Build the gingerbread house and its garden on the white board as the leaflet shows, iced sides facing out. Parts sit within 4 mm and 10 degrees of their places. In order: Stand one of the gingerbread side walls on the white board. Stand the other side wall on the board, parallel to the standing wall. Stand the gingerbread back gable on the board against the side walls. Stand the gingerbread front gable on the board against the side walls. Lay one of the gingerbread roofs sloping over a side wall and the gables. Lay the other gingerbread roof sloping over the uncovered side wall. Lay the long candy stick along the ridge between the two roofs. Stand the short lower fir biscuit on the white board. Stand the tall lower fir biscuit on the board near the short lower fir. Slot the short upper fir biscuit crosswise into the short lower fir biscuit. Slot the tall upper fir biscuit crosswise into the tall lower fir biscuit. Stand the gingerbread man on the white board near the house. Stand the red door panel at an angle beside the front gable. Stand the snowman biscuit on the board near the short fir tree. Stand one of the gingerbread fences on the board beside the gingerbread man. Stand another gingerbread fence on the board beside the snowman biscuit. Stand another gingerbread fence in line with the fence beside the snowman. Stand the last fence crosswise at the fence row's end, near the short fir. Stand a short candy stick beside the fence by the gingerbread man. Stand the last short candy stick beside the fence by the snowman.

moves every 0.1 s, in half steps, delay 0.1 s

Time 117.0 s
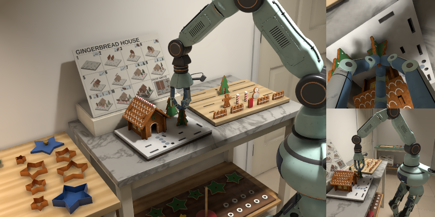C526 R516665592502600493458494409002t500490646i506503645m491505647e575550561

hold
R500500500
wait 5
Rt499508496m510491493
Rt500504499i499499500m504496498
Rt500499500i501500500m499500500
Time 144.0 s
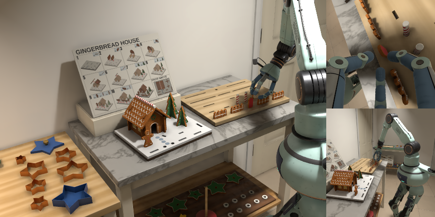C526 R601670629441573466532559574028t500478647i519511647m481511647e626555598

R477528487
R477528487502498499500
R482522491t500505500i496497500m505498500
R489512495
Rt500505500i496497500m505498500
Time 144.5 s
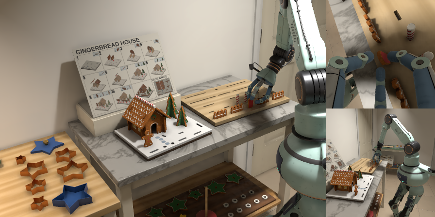C526 R597676627441574467531559575027t500479647i519511647m481510647e623557600

Rt500505500i495497500m505497500
Rt500505500i495498500m504497500
Rt500505500i495498500m505497500
Rt500505500i495497500m505497500
Rt500499500i499500500m505497500
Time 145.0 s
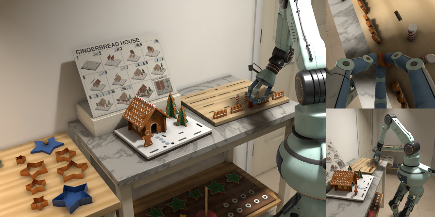C526 R596676627441574467531559575012t500487647i513507647m488507647e623557600

Rt500499500i500500499m506497499
Rm507497499
Rt500506498i491495496m506497496
Rt500510496i486492493m510495493
Rt500512494i481490490m514493490
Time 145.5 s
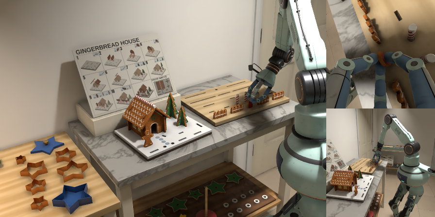C526 R596676627441574467531559575008t500488647i514507647m493503647e623557600

hold
R500498500m513495492
R500484500
R500470500
R499454498503500501500
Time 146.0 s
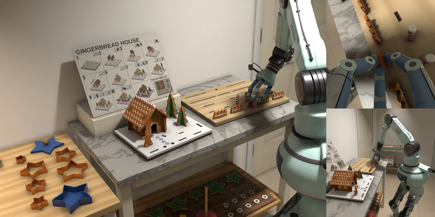C526 R596675627441574467531559575003t500491645i512506647m494502646e623556599

R491442497504500499500
R463438484509502492500
R431438470512506482500
R406450451514522471500
R390466435515540465500
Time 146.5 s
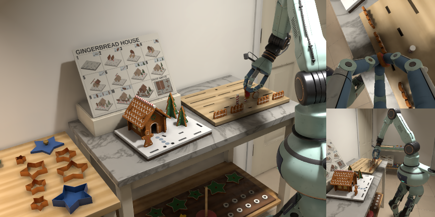C526 R589660623446580473537551578003t500491645i511506647m494501646e617544583

R386482425516550470500
R388494421517554479500
R394504422515552490500
R398510425514546500500
R408512432511538505500
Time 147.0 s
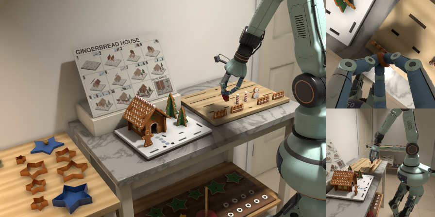C526 R559656604463593506577527557003t500491645i511506647m494501646e609532550

R419512442507532510500
R425514447505526511500
R429514449503524512500
R436512456503522512500
R441510460502518513500
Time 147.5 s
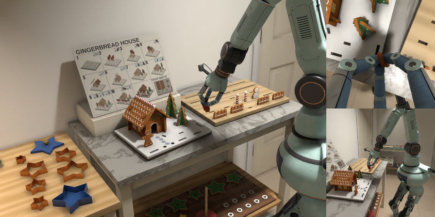C526 R538660588461589524589530534003t500491645i511506647m494501646e603533545

R440510461503516515500
R422514454503522522500
R405518446502524525500
R391522444501522526500
R393524450500516524500
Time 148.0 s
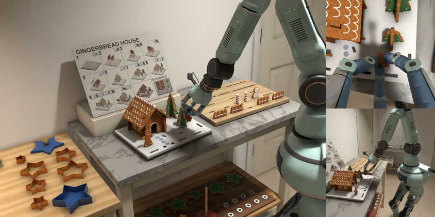C526 R518665576454582535589543517003t500491645i511506647m494501646e589538544

R408524464501508519500
R433522480501502512500
R461524493
R484522499
R496514501
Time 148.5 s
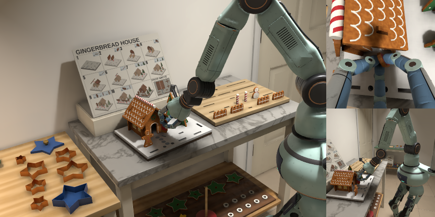C526 R497671567446575539583555510003t500491645i511506647m494501646e572547541

hold
hold
hold
R500500500501498502500
R500504500504496502500
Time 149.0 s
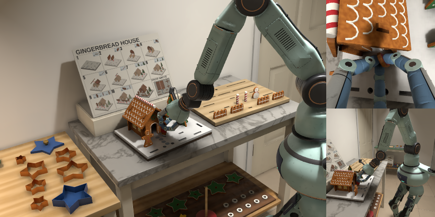C526 R496673567446574539583555510003t500491645i511506647m494501646e570549541

R500508500506496501500
R500510500
R501512502
R501512502
R500510500
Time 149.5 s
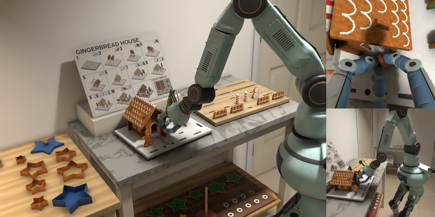C526 R496675567444573540582555513003t500491645i511506647m494501646e568550541

R500510500
hold
hold
Ri484489490m513496492
hold
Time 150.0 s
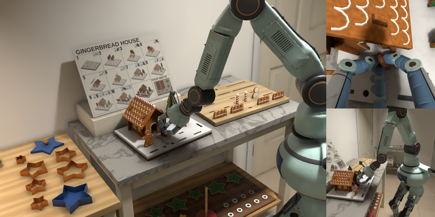C526 R496677567444573540582555513003t500491645i511506647m494501646e567551541

Rt500507497i488492493m510497494
Rt500502499i496498498m503499498
Rt500499500i501501500m499501500
Rt500497500i502502500m497502500
Rt500495500i504502500m496503500
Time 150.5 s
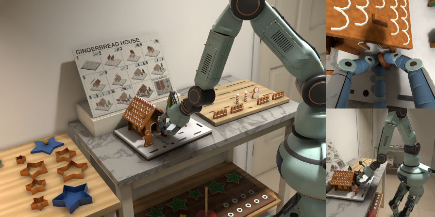C526 R496677567444573540582555513006t500490646i513507648m493502646e567551541

Rt500491500i505503499m490507500
Rt500493501m492507501
Ri501501499m494505501
R502498499m498502501
R512486492
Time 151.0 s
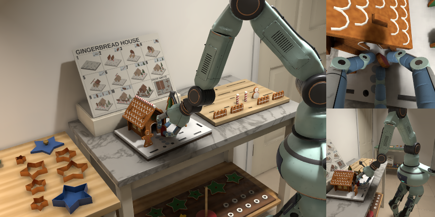C526 R496677567444573540582555513023t500481647i518510647m484509646e567551541

R521472485
R535464488
R546460500501500497500t500497500i502501500m498502500
R564464529502500492500
R581470558503498486500m498502500
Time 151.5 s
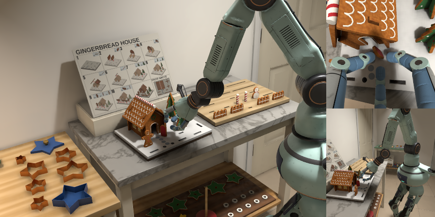C526 R505668566445573540583554514025t500479647i518510646m483510646e576545540

R593476579503492479500
R596482587504486473500
R596488592505480468500
R595492590504478466500
R589496584501476470500
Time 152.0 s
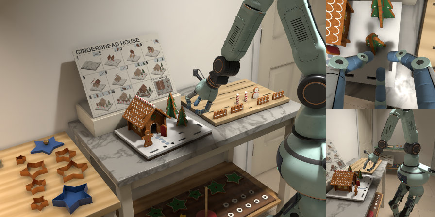C526 R531663589458583536590534527028t500478647i519511646m481511647e594536546

R586498579498476472500
R585500578498478472500
R584500576498476475500
R587502578494472477500
R594502584491468477500
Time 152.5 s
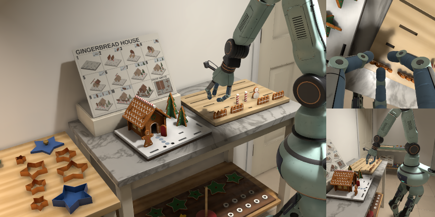C526 R553662610472592526587513547028t500478647i519511646m481511647e603534551

R599500585490464475500
R603500587489460476500
R605500586485456479500
R607500586483454482500
R607500582484460487500
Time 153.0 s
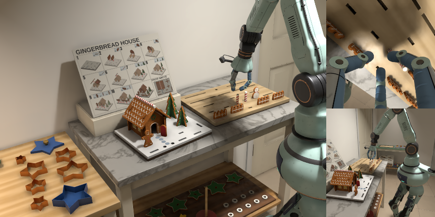C526 R581661632483598506565506576028t500478647i519511646m481511647e606537566

R607500579488468489500
R593504565493484493500
R574510551497498495500
R547518533498502497500
R523524516
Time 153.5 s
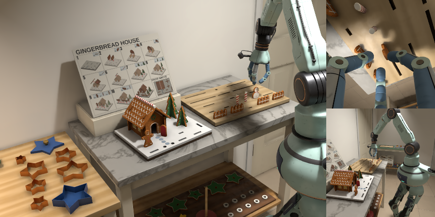C526 R606663650489599495551510586028t500478647i519511646m481511647e613545584

R508518504499502498500
hold
hold
R497520499
R496540498499498498500
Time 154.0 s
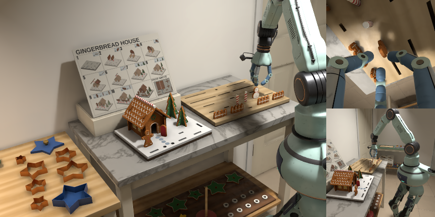C526 R607666651490599494552510585028t500478647i519511646m481511647e614547588

R496542498
R497532499t500505500i496498500m504497500
R497518499
Rt500505500i496498500m504497500
Rt500505500i496497500m504497500
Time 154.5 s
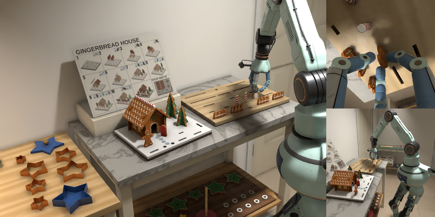C526 R607674651491599493551511585021t500482647i516509647m484509647e613551592

Rt500505500i496497500m504498500
Rt500505500i496497500m505498500
Rt500505500i495498500m505498500
Rt500506500i499500500m505497500
Rt500503499i495498498m504498498
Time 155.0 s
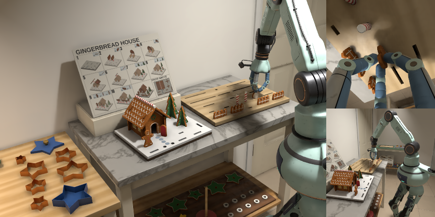C526 R607674651490599494551510585010t500488647i512507648m489506647e613551592

Rt500506496i490494494m508496495
Rt500508494i484490490m512494492
Rt500509494
R501496497t500509495i484490490m511497494
R501484497i486490492m510498495
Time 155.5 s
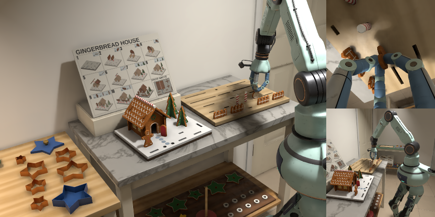C526 R607674651490599494551510585004t500491645i511507646m493502645e613551592

R500470500m510499495
R499452498t500508496
R492438491
R472432470
R448436446501498497500i485489491m510500496
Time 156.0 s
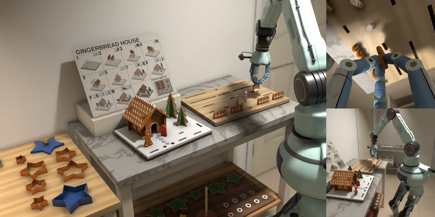C526 R605662649490599494551510585004t500492645i512507647m493503645e614547586

R425448425
R408464415501498497500
R399480412502496496500
R396492411502496496500
R394500412502496499500t501508496i485488490m510501496
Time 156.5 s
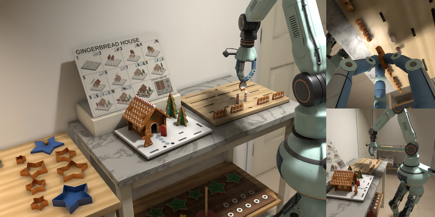C526 R583652627495600496549506587004t500492645i512507647m493503645e608537566

R394508415503496501500
R392514416502496503500
R393518418503496505500
R390520417502496506500i485491491m510495493
R390522420502496506500
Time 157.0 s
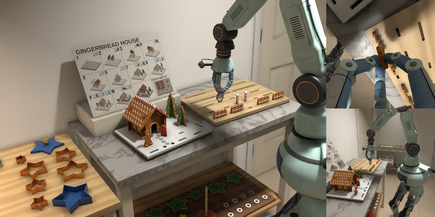C526 R554655604495600499546503589004t500492645i512507647m493503645e602535555

R390526420500496507500
R391530422500496510500
R393532421500496510500
R398532425
R414532438499498506500m510497494
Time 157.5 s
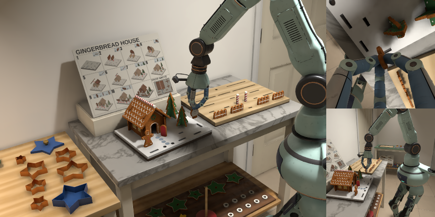C526 R526662582489599500542504590003t500492645i512507647m493502644e590539552

R435532455
R463532474
R486530490
R496518498
R500506500498500501500
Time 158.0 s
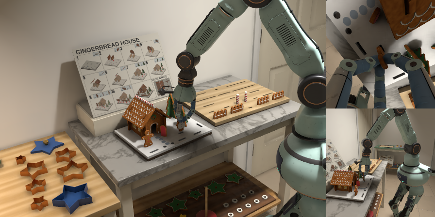C526 R514670573488599500542505591003t500492645i511507647m493502644e579545551

Rt500509495i486490491m510498495
hold
hold
R498502501503494501500
R497504499503490501500
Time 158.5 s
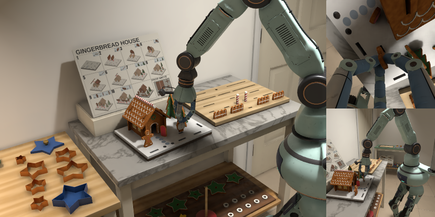C526 R514670573487599500541506591003t500492645i512507647m493502644e578545552

R499508498503494501500
R500510500
R500512500
R500512500
R500512500
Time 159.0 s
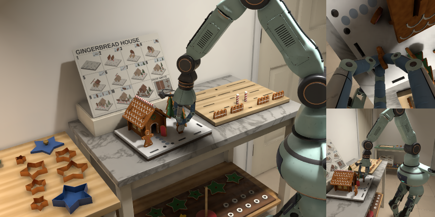C526 R514673573487599501538504593003t500492645i512507647m493502644e577546552

R500510500i486489491m511499495
R500506500
hold
hold
Rt500507496i489491493m508499496
Rt500503499i495496498m503500499
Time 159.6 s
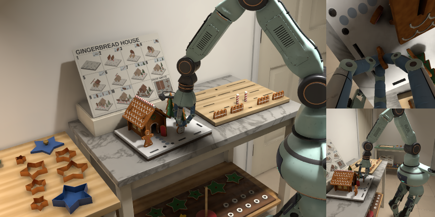C526 R514675573487599501538504593003t500492645i512507647m493502644e576547552

Rt500499500i501500500m499500500
Rt500497500i502501500m497502500
R500502500t500495500i504502500m496503500
Rt500491500i505503499m492506501
Rt500492501
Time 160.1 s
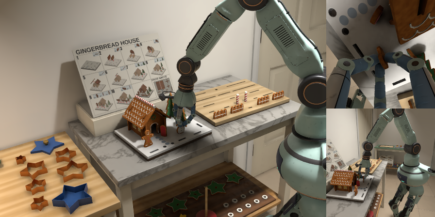C526 R514675573487599501538504593011t500488645i515509647m490504645e576547552

Rt500495501i501501500m495504502
R500498500
R503482501i499499500m499501501
R507464500500498500500
R516450506500496500500
